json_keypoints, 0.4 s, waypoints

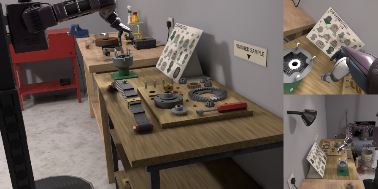R 549 44 206, 0 1 -100, 99 -17 0, 33, tips 13 8 105, 13 70 106, 5 37 62, -8 33 55, -18 33 50. Base. Camera -91 -1740 514, 35 89 -31, 92 -39 -7
{"arm": {"points": [549.0, 43.3, 326.3, 523.4, 48.5, 206.2, 575.4, 39.5, 206.3], "thumb": [12.8, 8.0, 104.8], "index": [12.8, 70.0, 105.6], "middle": [4.7, 36.7, 62.4], "ring": [-8.4, 33.5, 55.4], "little": [-18.1, 33.1, 49.8]}, "base": [0.0, 0.0, 0.000]}

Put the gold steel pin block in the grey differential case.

{"arm": {"points": [571.8, -105.3, 326.6, 546.7, -100.5, 206.5, 598.6, -109.9, 206.8], "thumb": [12.9, 7.8, 104.7], "index": [12.8, 70.3, 105.6], "ring": [-8.5, 33.4, 55.3], "little": [-18.0, 33.0, 50.2]}, "base": [0.1, 0.0, 0.000]}
